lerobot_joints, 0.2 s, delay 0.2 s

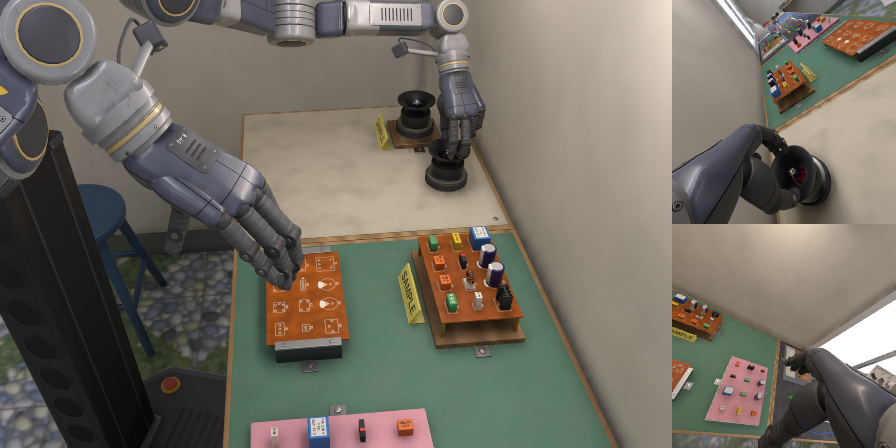R joints 82 92 -49 130 90 -95 47, 356 -263 377, 0 0 -100, 100 0 0, 96, tips 15 -12 123, 21 106 124, 4 106 125, -13 107 122, -28 104 102. L joints 56 65 -65 39 93 -84 -91, 533 427 93, 0 0 -100, -41 91 0, 50, tips 13 -15 124, 24 -79 126, 6 -81 126, -10 -40 66, -21 -39 60. Torso joints 612. Base. Camera 555 -681 777, -18 75 -63, 98 21 -2
{"right_j1.pos": 82.0, "right_j2.pos": 91.8, "right_j3.pos": -49.3, "right_j4.pos": 129.7, "right_j5.pos": 90.0, "right_j6.pos": -95.3, "right_j7.pos": 47.1, "right_grip.pos": 100, "right_thumb_x.pos": 14.9, "right_thumb_y.pos": -12.0, "right_thumb_z.pos": 123.1, "right_index_x.pos": 21.1, "right_index_y.pos": 105.7, "right_index_z.pos": 124.2, "right_middle_x.pos": 3.9, "right_middle_y.pos": 106.3, "right_middle_z.pos": 125.3, "right_ring_x.pos": -12.5, "right_ring_y.pos": 106.7, "right_ring_z.pos": 121.6, "right_little_x.pos": -28.2, "right_little_y.pos": 104.4, "right_little_z.pos": 102.2, "left_j1.pos": 56.2, "left_j2.pos": 64.8, "left_j3.pos": -65.1, "left_j4.pos": 38.8, "left_j5.pos": 92.8, "left_j6.pos": -83.9, "left_j7.pos": -90.8, "left_grip.pos": 52, "left_thumb_x.pos": 13.2, "left_thumb_y.pos": -14.9, "left_thumb_z.pos": 124.3, "left_index_x.pos": 24.3, "left_index_y.pos": -79.4, "left_index_z.pos": 125.6, "left_middle_x.pos": 6.4, "left_middle_y.pos": -80.7, "left_middle_z.pos": 125.9, "left_ring_x.pos": -10.2, "left_ring_y.pos": -40.0, "left_ring_z.pos": 66.1, "left_little_x.pos": -21.5, "left_little_y.pos": -39.1, "left_little_z.pos": 59.5, "t1.pos": 612.0, "forward.pos": 0.0, "left.pos": 0.0, "turn_left.pos": 0.0}

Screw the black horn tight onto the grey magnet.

{"right_j1.pos": 82.1, "right_j2.pos": 91.7, "right_j3.pos": -49.1, "right_j4.pos": 129.9, "right_j5.pos": 90.1, "right_j6.pos": -95.4, "right_j7.pos": 47.0, "right_grip.pos": 100, "right_thumb_x.pos": 14.9, "right_thumb_y.pos": -12.0, "right_thumb_z.pos": 123.1, "right_index_x.pos": 21.1, "right_index_y.pos": 105.6, "right_index_z.pos": 124.3, "right_middle_x.pos": 3.9, "right_middle_y.pos": 106.3, "right_middle_z.pos": 125.3, "right_ring_x.pos": -12.6, "right_ring_y.pos": 106.7, "right_ring_z.pos": 121.6, "right_little_x.pos": -28.2, "right_little_y.pos": 104.3, "right_little_z.pos": 102.2, "left_j1.pos": 69.0, "left_j2.pos": 59.2, "left_j3.pos": -70.2, "left_j4.pos": 62.0, "left_j5.pos": 83.0, "left_j6.pos": -67.9, "left_j7.pos": -54.9, "left_grip.pos": 85, "left_thumb_x.pos": 14.4, "left_thumb_y.pos": 0.6, "left_thumb_z.pos": 123.8, "left_index_x.pos": 23.8, "left_index_y.pos": -93.2, "left_index_z.pos": 125.0, "left_middle_x.pos": 6.5, "left_middle_y.pos": -93.8, "left_middle_z.pos": 125.0, "left_ring_x.pos": -10.2, "left_ring_y.pos": -40.0, "left_ring_z.pos": 66.2, "left_little_x.pos": -21.2, "left_little_y.pos": -39.1, "left_little_z.pos": 59.7, "t1.pos": 612.4, "forward.pos": -0.1, "left.pos": 0.0, "turn_left.pos": 0.0}
